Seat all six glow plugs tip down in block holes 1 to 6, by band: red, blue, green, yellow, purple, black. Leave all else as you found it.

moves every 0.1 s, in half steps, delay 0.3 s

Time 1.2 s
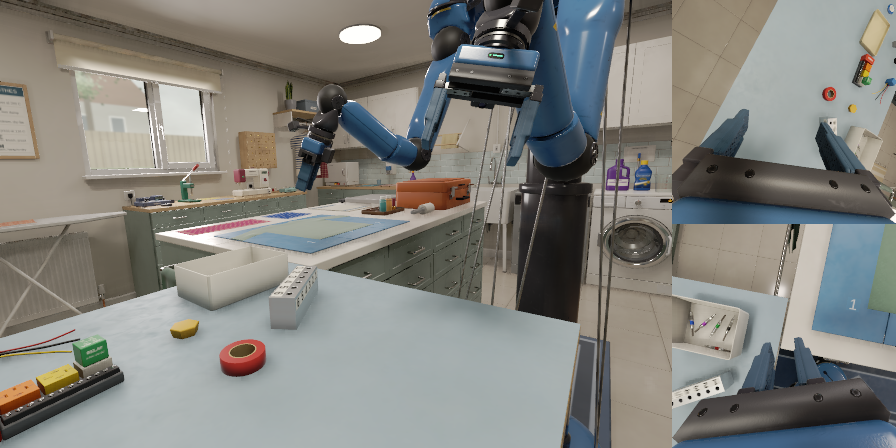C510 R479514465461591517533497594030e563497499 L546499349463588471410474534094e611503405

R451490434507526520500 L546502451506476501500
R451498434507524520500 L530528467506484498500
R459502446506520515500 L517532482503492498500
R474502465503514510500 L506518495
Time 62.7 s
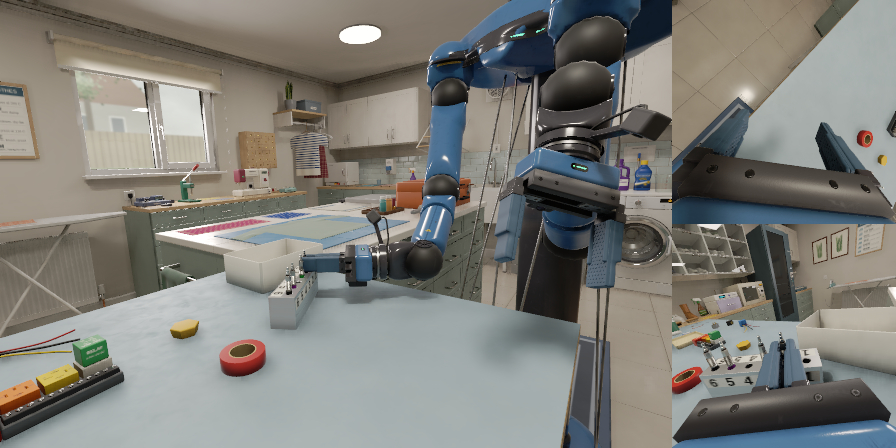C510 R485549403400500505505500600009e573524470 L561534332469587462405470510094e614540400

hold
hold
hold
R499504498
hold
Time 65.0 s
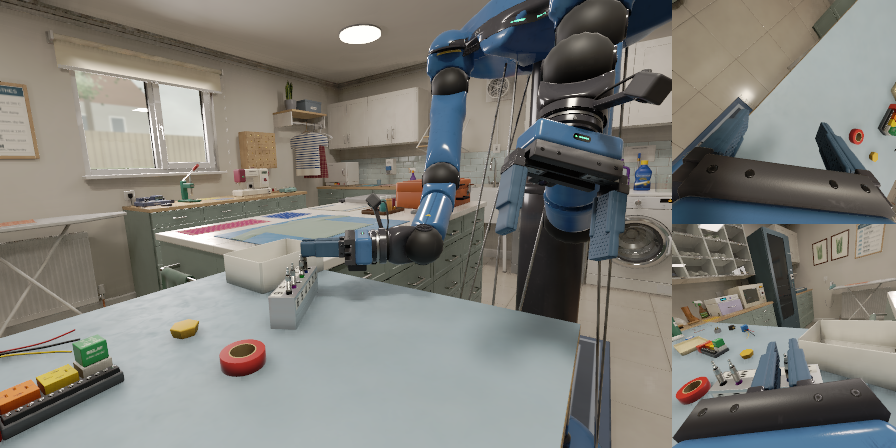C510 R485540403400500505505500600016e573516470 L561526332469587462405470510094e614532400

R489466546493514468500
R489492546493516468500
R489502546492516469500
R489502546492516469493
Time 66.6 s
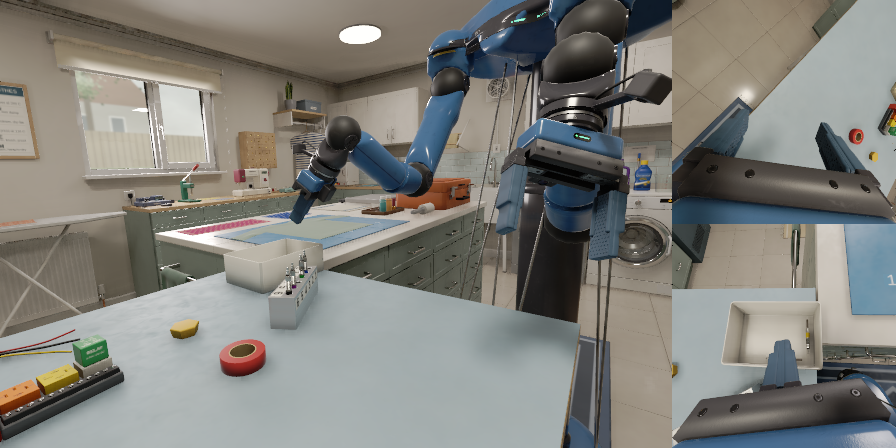C510 R477534441451582530548496588000e557515479 L561526333468587462405470510094e614532400

R491534544490516467500
R491528544492514469500
R494518535495510476500
R497512520496506485500
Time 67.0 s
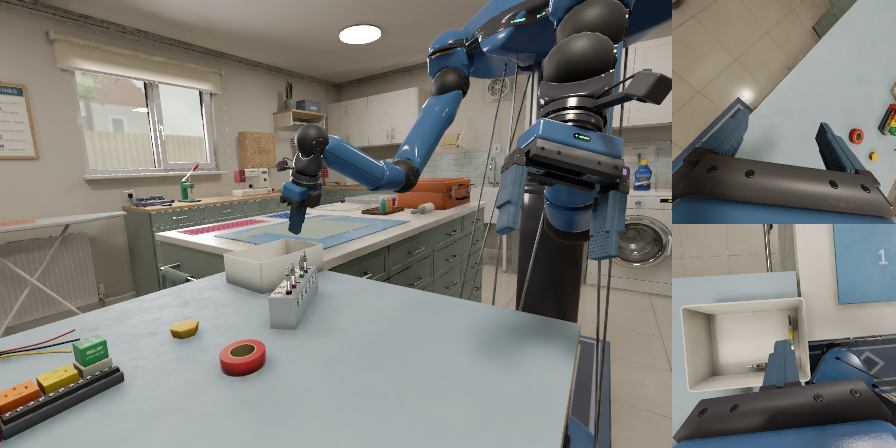C510 R475543452477593529556488582000e549512482 L561526333468587462405470510094e614532400

R499506508498504494500
R501502502
hold
hold
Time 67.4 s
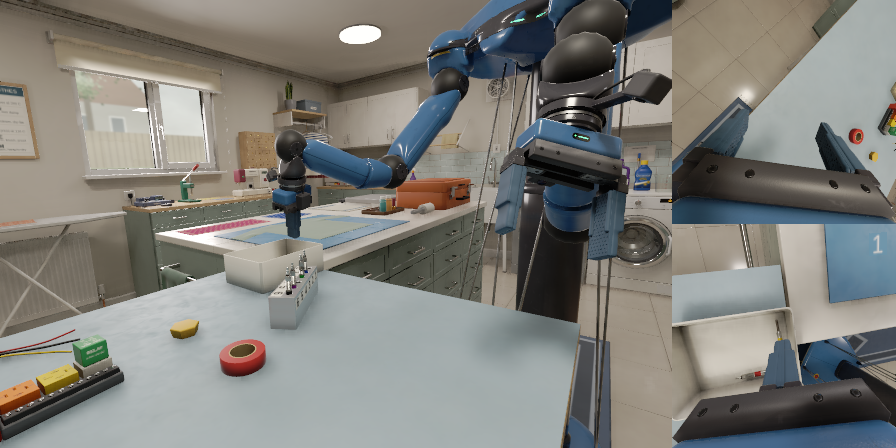C510 R473546458494596526559482578000e542509486 L561526333469587462405470510094e614532400

R500512500
R501524502
R502540503
R502552503
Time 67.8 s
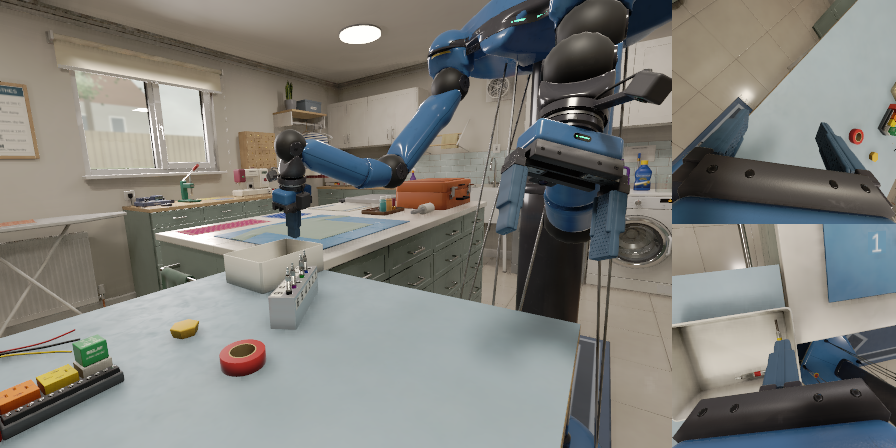C510 R474546458494596527560482578000e542508486 L561526332469587462405470510094e614532400

R502554503
R502548503
R502536503
R501522502
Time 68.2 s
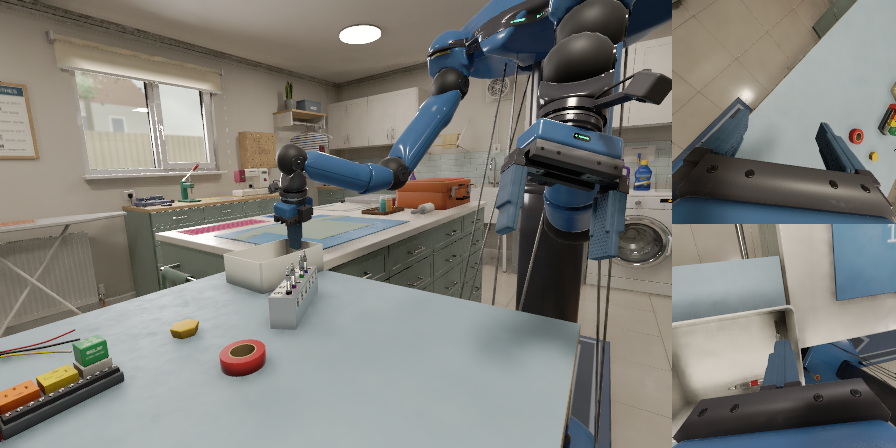C510 R474555458494596527560482578000e543510487 L561526333469587462405470510094e614532400

R501516502
R501516502
R499512498
R498508497
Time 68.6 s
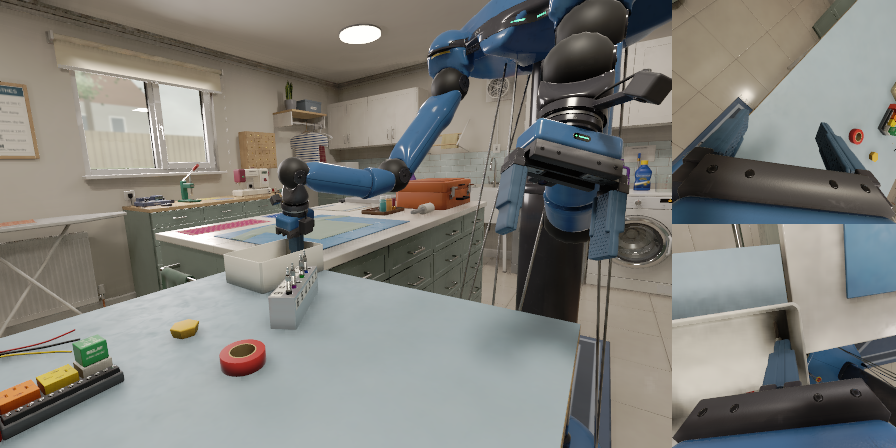C510 R475562459494596527560482578000e544511488 L561526333469587462405470510094e614532400

R494508492
R490510487
R489510486
R488510484
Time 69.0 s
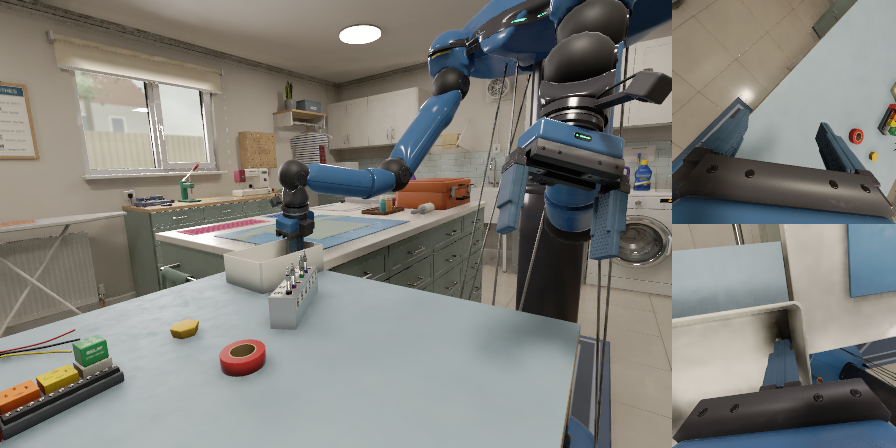C510 R474563458494596526560482578000e544511488 L561526333468587462405470510094e614532400

R486510481
R487508482
R493498490
R499486496498500501511
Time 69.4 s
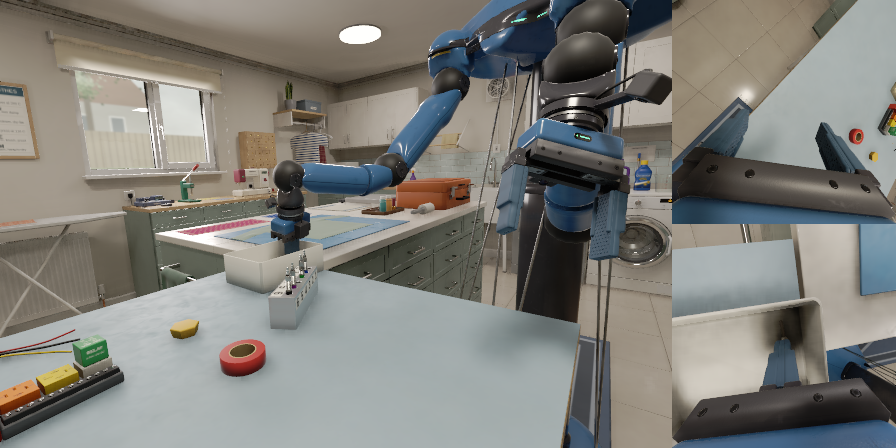C510 R472563455494596527560482578000e541508485 L561526333468587462405470510094e614532400

R512466493496498511500
R526456491493498520522
R534470492489500526500
R534490492490500523500
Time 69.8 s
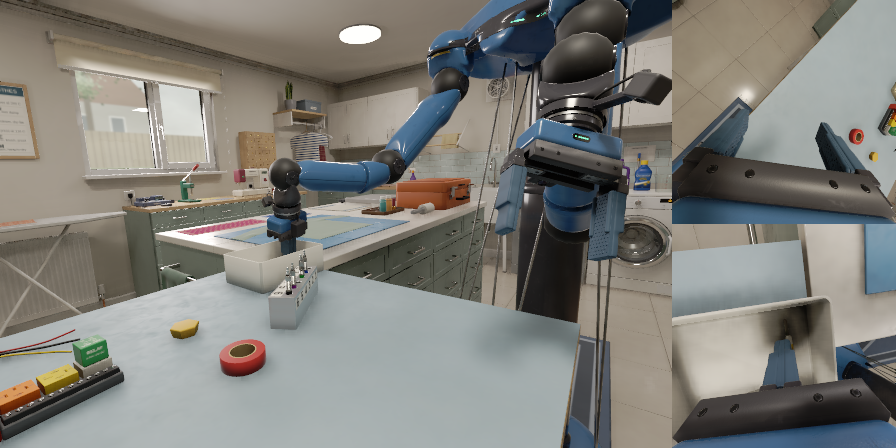C510 R470561453493596526560483578000e540505483 L560526332469587462405470510094e614532400

R519500496495500514500
hold
R499504498
R499504498500500500500
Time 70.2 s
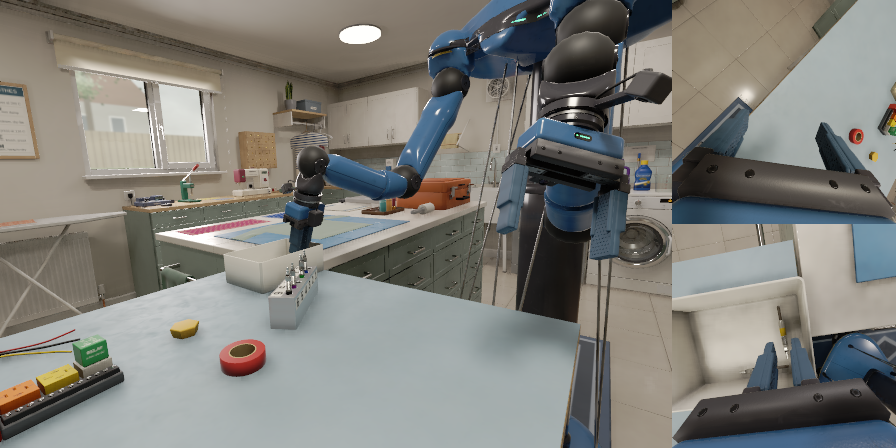C510 R477555451476595519561499579022e552516488 L561526333468587462405470510094e614532400

R500506500500500500495
R501526502498498501500
R501546502
R500548500
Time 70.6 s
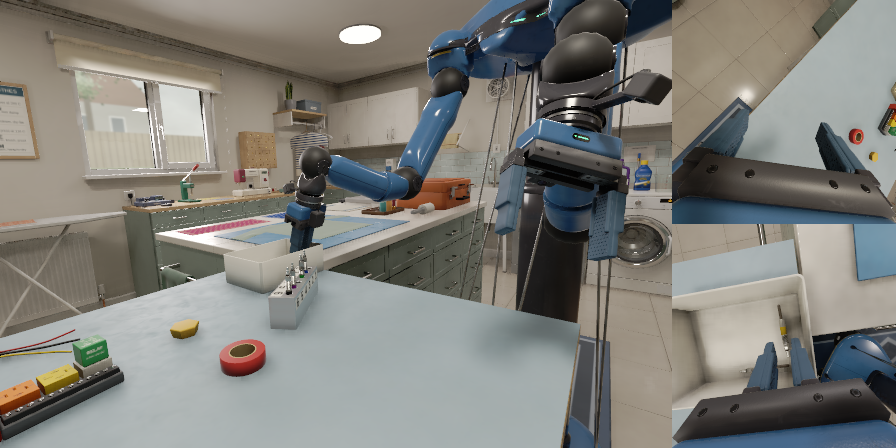C510 R477555451476595519561500579022e553517488 L560526332469587462405470510094e614532400

R499538498
R499522498
R500508500
R500504500500500500483
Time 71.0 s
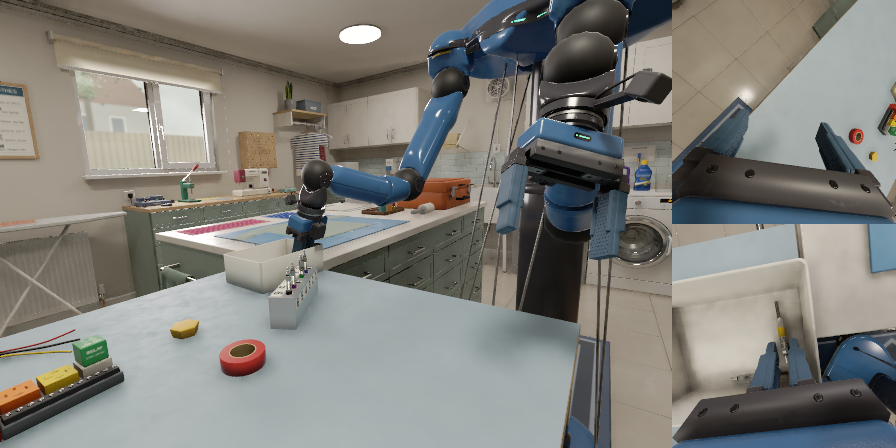C510 R477564451475595518560500580017e554519489 L561526333468587462405470510094e614532400

hold
hold
hold
hold
hold
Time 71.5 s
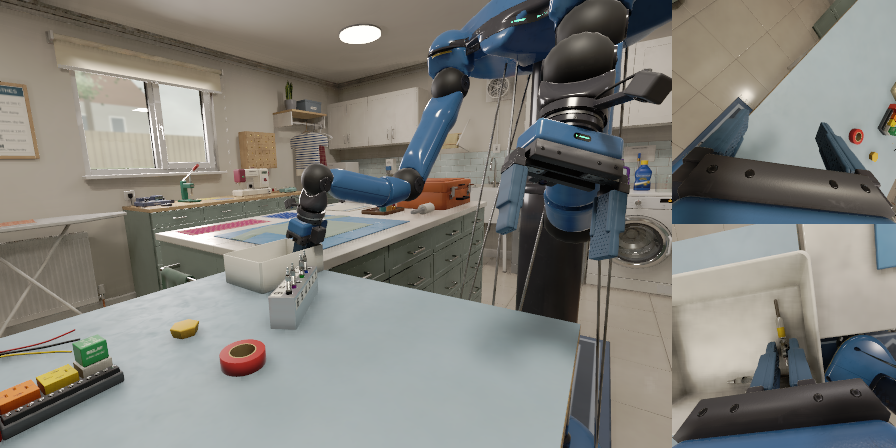C510 R477565451475595518560500580017e554519489 L561526333468587462405470510094e614532400

hold
hold
R500492493495502504500
R498478484489504506500
R497452470482510509500
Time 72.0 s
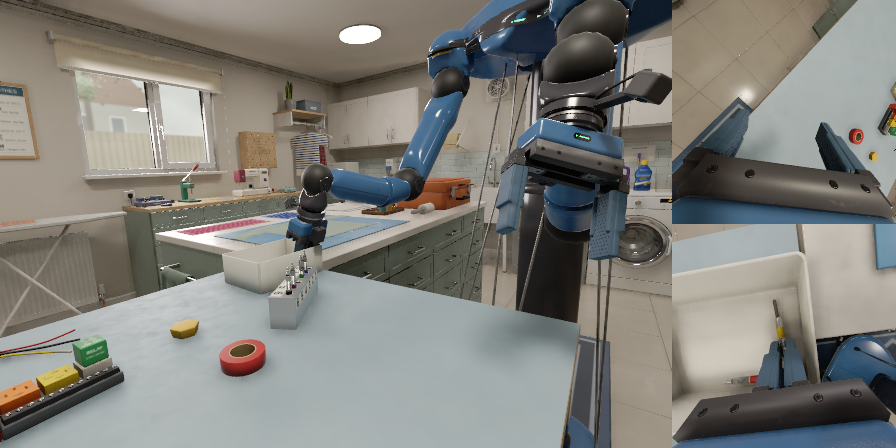C510 R477565451475595519560500580009e554519489 L561526333468587462405470510094e614532400

R500430457475514514500
R501426452470516517500
R501434452469516516500
R500450450470516513500
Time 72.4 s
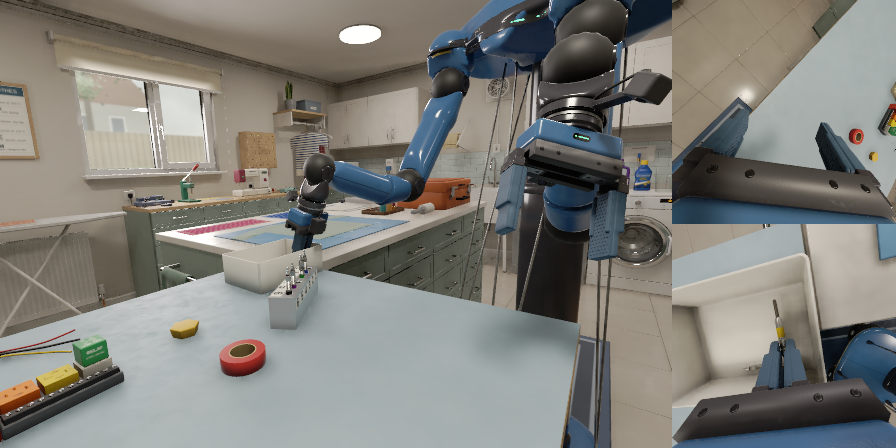C510 R477557446470595510564512576009e555519489 L561526333469587462405470510094e614532400

R498468451468516511500
R500482453467516512500
R500488453467516512500
R501490454466514511500
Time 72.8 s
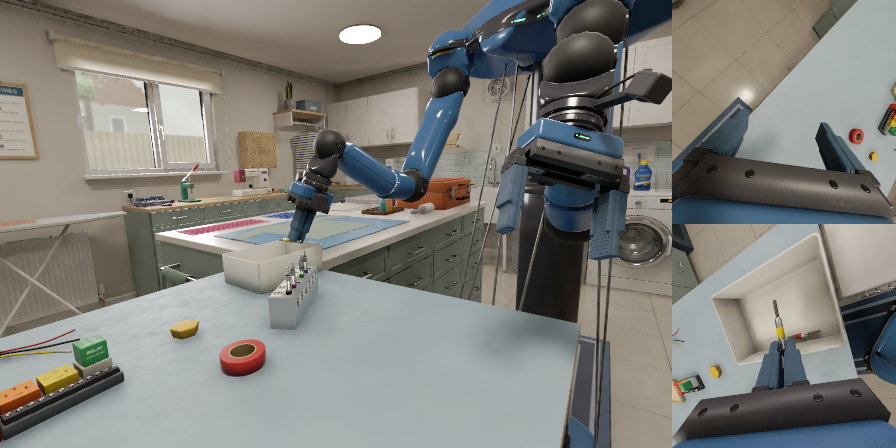C510 R477544435460591493570536562009e557520488 L561526333468587462405470510094e614532400

R502490456467514510500
R504488455466514508500
R502486453466514508500
R502486456466516508500
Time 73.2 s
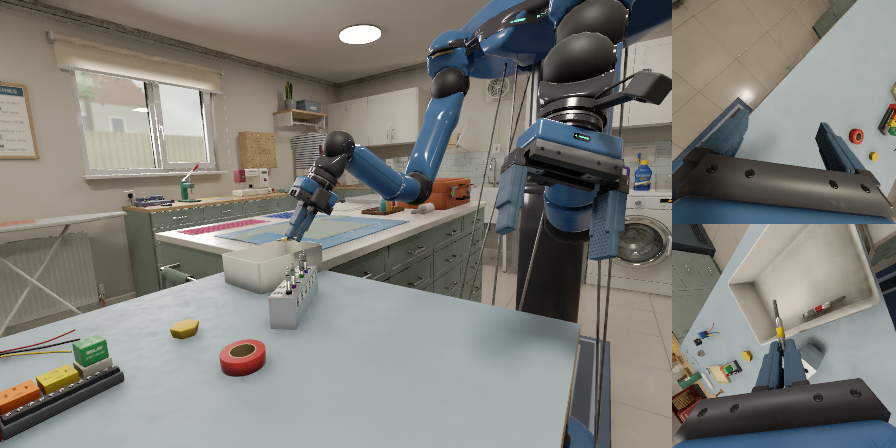C510 R477541425451583476573555541009e560522489 L561526333469587462405470510094e614532400

R502486459465516506500
R504484462464514505500
R505484464465514504500
R505484464465514504500
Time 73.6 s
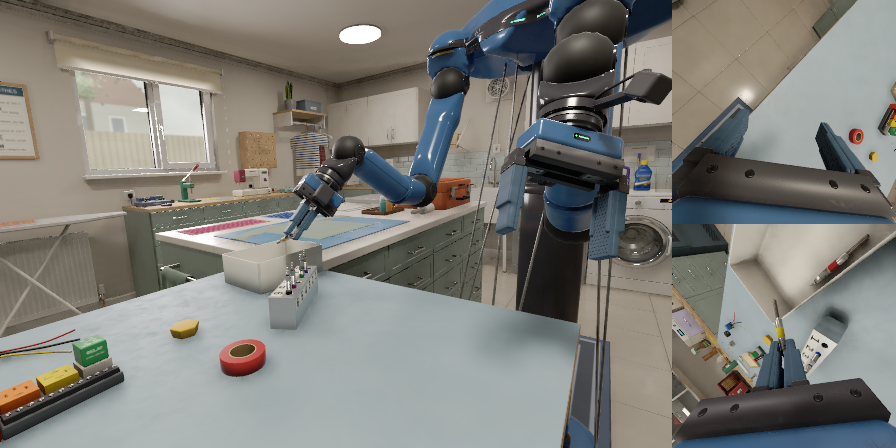C510 R477537415442572462572567517009e564524490 L561526333469587462405470510094e614532400

R504482462465514504500
R505484464466514501500
R506484468467516500500
R507484470466516498500
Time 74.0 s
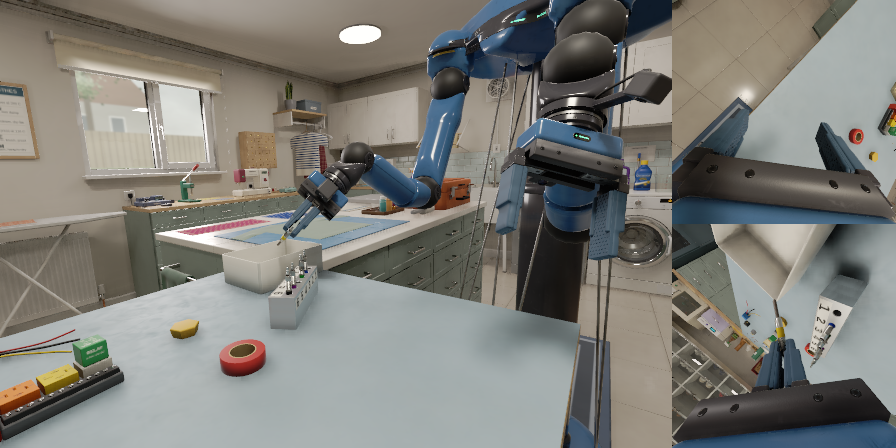C510 R478533406436558451571570490009e567525491 L561526333469587462405470510094e614532400

R506484471466516498500
R505486474466516498500
R506486475466518495500
R506488478468518494500
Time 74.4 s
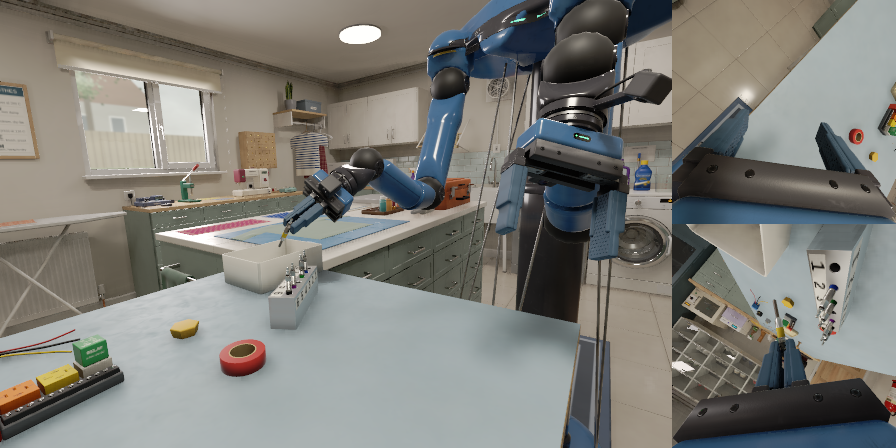C510 R479529399430545445569563464009e569526491 L561526332469587462405470510094e614532400

R504488479468518494500
R504490479468520494500
R506492481470520493500
R505498486470522490500
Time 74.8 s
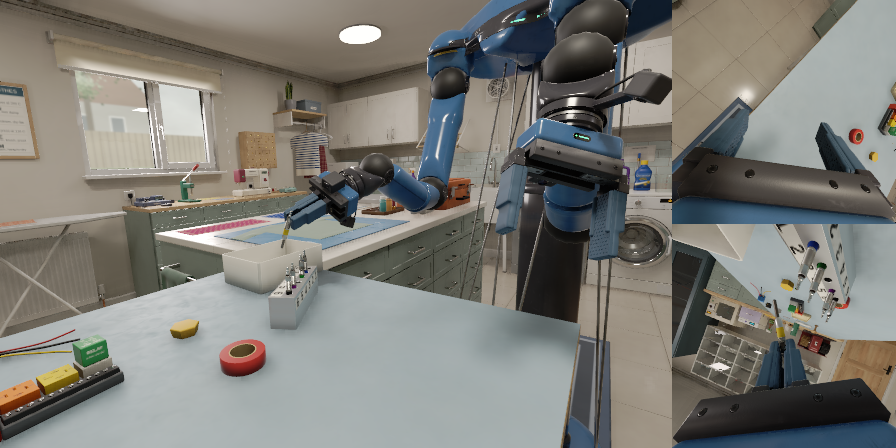C510 R481526394424534445564549441009e571526489 L561526333469587462405470510094e614532400

R504502489472524489500
R504510489474526489500
R504520492476526488500
R505530496479528488500
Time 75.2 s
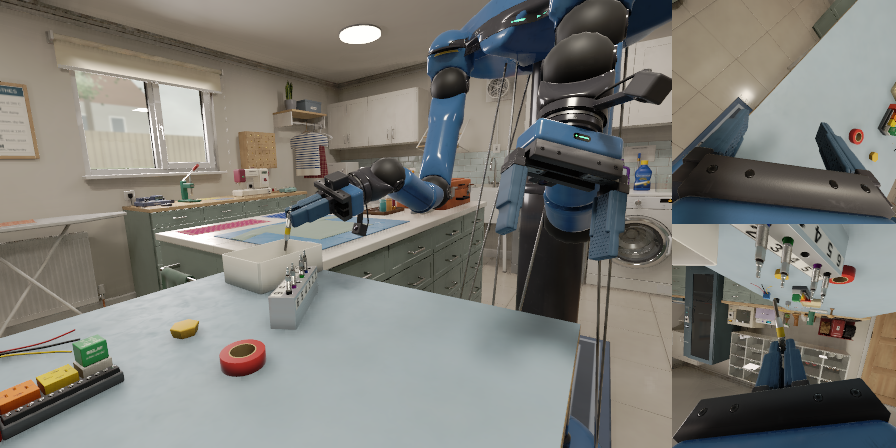C510 R481524390417527451555529422009e572525486 L561526333469587462405470510094e614532400

R504538499482530489500
R506536501483534490500
R507528502486534491500
R507522502491524492500
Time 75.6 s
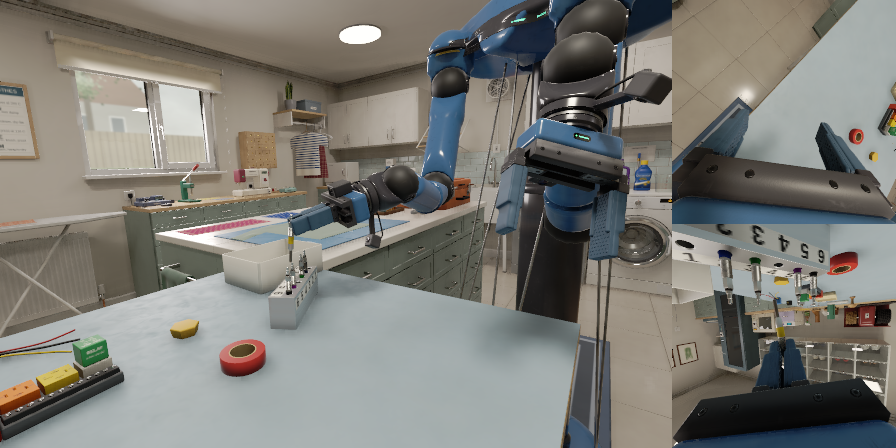C510 R482529389410527465539510409009e573522480 L561526333469587462405470510094e614532400

R504514505496516495500
R502508503
hold
hold
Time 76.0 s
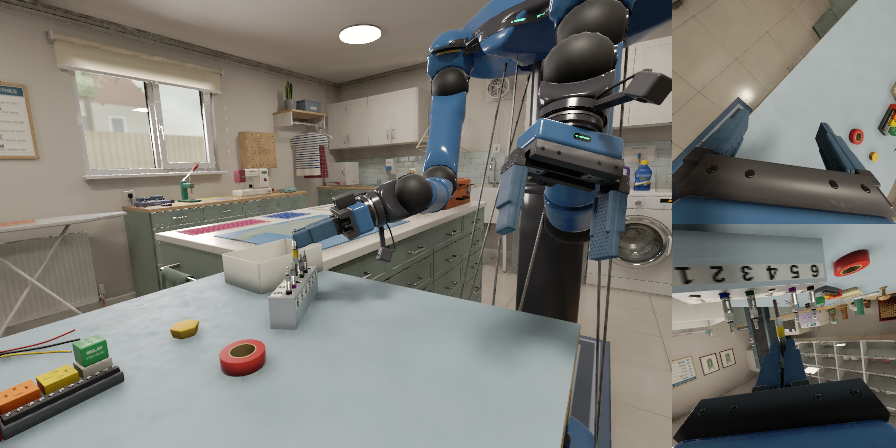C510 R484534389406530481519500402009e573518473 L561526332469587462405470510094e614532400

hold
R498506501499500498500
R498512501496502498500
R500516500
R502518499
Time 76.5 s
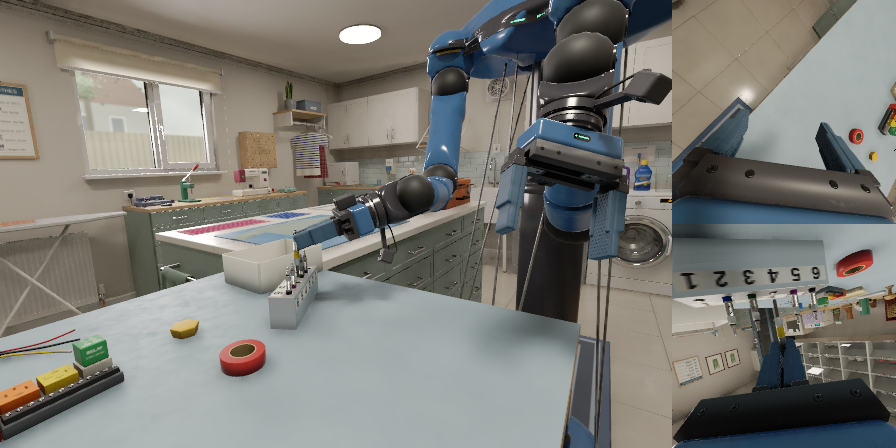C510 R484535389406530483517500402009e572517472 L561526333469587462405470510094e614532400

R500522500
R500524500
R500526500
R500526500
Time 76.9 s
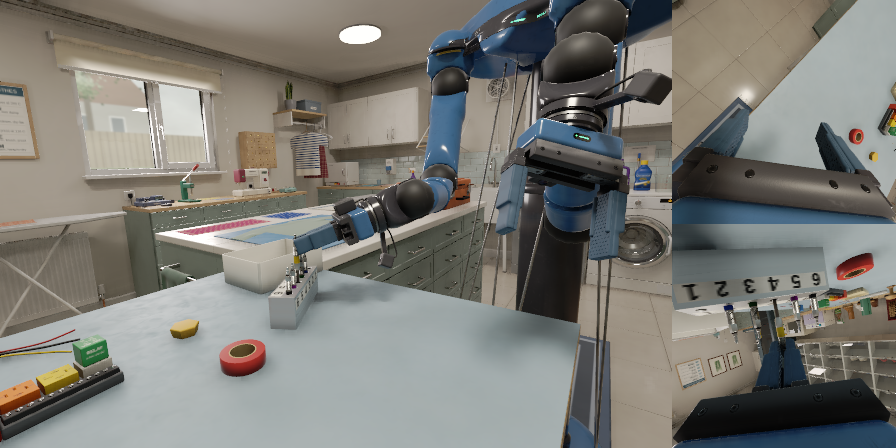C510 R484537389406531484517498401009e572517471 L561526333469587462405470510094e614532400

R500526500
R500524500
R500524500
R500520500
